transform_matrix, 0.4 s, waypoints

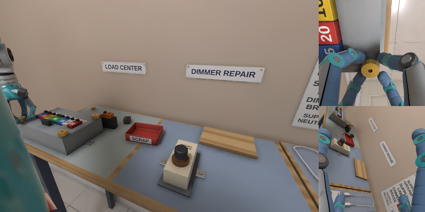R 402 -236 1166, 3 100 -7, 100 -3 5, 126, tips 0 -73 123, 72 0 123, 0 72 123, -72 0 123. L 64 731 926, 0 -1 -100, -37 -93 1, 27, tips 0 20 123, 22 0 123, 0 -21 123, -21 0 123. Base. Head 48 22. Camera 138 69 1153, 62 69 -37, 74 -67 0
right matrix: -0.043 0.999 0.033 0.402 0.072 -0.030 0.997 -0.236 0.997 0.045 -0.070 1.166; gripper: 0.126; thumb: 0.000 -0.073 0.123; index: 0.072 0.000 0.123; middle: 0.000 0.072 0.123; ring: -0.072 0.000 0.123
left matrix: 0.929 -0.369 -0.003 0.064 -0.369 -0.929 -0.008 0.731 0.000 0.009 -1.000 0.926; gripper: 0.027; thumb: 0.000 0.020 0.123; index: 0.022 0.000 0.123; middle: 0.000 -0.021 0.123; ring: -0.021 0.000 0.123
base: 0.000 0.000 0.000
head: 0.839 0.382

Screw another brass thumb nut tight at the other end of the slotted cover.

right matrix: -0.043 0.999 0.033 0.402 0.071 -0.030 0.997 -0.236 0.996 0.046 -0.070 1.166
left matrix: 0.772 -0.636 -0.003 0.064 -0.636 -0.772 -0.009 0.732 0.004 0.009 -1.000 0.926; gripper: 0.019; thumb: 0.000 0.015 0.123; index: 0.016 0.000 0.123; middle: 0.000 -0.017 0.123; ring: -0.016 0.000 0.123
